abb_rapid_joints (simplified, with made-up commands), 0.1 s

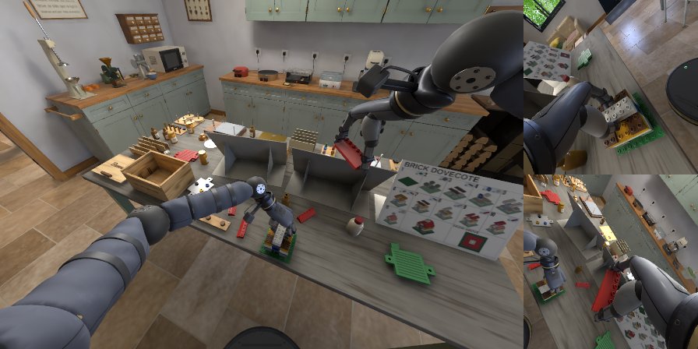R joints 123 60 -90 123 88 -83 56, 457 -203 483, 0 0 -100, 99 14 0, 91, tips 15 -7 124, 24 99 126, 6 99 126, -10 43 55, -22 42 50. L joints 61 12 -82 72 96 -62 -63, 470 -71 93, -1 0 -100, 37 93 -1, 25, tips 15 -26 124, 23 -66 125, 7 -66 124, -10 -43 56, -22 -42 51. Torso joints 796. Base. Head 0 43. Camera 130 1 713, 73 0 -68, 0 -100 0
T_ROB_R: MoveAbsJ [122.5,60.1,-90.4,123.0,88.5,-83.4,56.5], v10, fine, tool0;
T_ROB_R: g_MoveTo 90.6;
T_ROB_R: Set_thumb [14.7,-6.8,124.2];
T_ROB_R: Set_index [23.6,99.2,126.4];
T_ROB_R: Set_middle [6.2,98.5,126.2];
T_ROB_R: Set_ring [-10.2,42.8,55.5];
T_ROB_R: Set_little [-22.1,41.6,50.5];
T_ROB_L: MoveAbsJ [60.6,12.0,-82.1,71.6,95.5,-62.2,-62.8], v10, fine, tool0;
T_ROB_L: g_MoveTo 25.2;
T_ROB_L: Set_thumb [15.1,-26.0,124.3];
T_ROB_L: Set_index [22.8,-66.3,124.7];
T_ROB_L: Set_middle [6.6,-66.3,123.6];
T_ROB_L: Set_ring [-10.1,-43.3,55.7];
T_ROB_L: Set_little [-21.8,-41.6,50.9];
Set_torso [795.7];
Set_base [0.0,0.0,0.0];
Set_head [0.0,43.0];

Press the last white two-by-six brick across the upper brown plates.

T_ROB_R: MoveAbsJ [122.5,60.0,-90.4,122.6,88.6,-83.3,56.2], v20, fine, tool0;
T_ROB_R: g_MoveTo 75.7;
T_ROB_R: Set_thumb [16.3,30.3,125.1];
T_ROB_R: Set_index [21.6,81.3,129.3];
T_ROB_R: Set_middle [7.0,76.8,125.1];
T_ROB_R: Set_ring [-10.5,42.3,55.9];
T_ROB_R: Set_little [-21.5,41.6,50.9];
T_ROB_L: MoveAbsJ [60.3,11.8,-82.3,71.0,95.4,-62.4,-62.9], v50, fine, tool0;
T_ROB_L: g_MoveTo 10.7;
T_ROB_L: Set_thumb [18.9,-61.4,110.3];
T_ROB_L: Set_index [21.2,-50.6,119.8];
T_ROB_L: Set_middle [5.1,-51.9,118.3];
T_ROB_L: Set_ring [-10.4,-42.7,55.8];
T_ROB_L: Set_little [-21.3,-41.1,51.4];
Set_head [0.1,43.0];
